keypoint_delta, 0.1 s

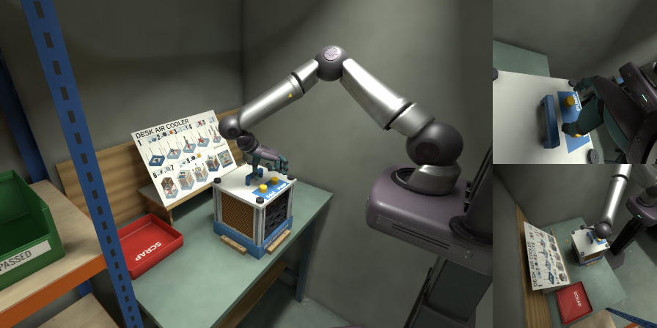R 83 459 819, 12 99 3, 95 -12 27, 81, tips 15 3 124, 23 95 125, 6 104 125, -9 40 66, -21 39 60. Base. Camera 735, 0 46 89, 100 -1 0

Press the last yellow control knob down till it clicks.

R518457485506498502492501497t500500500i501497500m501489500r500500500l500500500 B500500500
